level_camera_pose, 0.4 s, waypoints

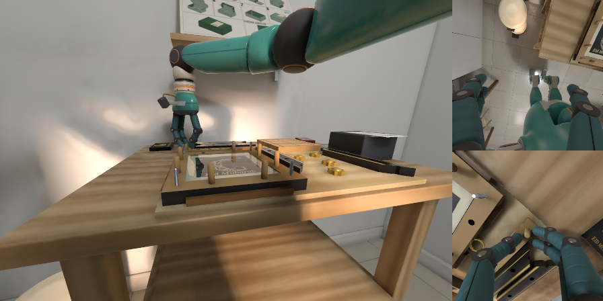R -121 83 467, 0 100 0, -84 0 55, 15, tips 0 -17 146, 12 16 147, -12 15 146. L -278 -143 85, 0 100 0, 93 0 37, 126, tips 0 75 145, 12 -74 147, -12 -74 147. Base. Camera 926, 0 22 97, 100 0 0
R470521367500600500416500555015t500500500i500500500m500500500 L431464271500600500593500537126t500500500i500500500m500500500 B500500500

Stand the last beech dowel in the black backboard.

R470521367499600500416500555005t500506500i500495500m500496501
